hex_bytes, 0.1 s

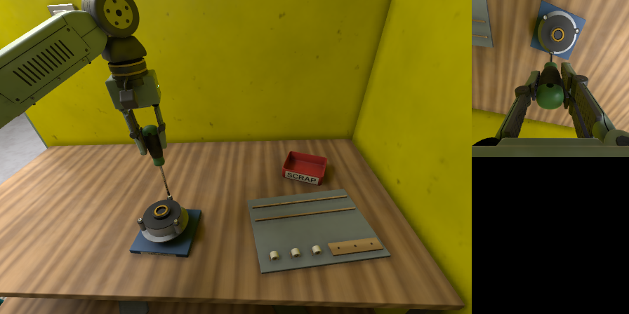R -203 258 433, 0 100 0, -98 0 -22, 31. Base. Camera 511, -3 58 81, 100 6 0

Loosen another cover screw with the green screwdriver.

7F780281D8017FE89DD1D800800800
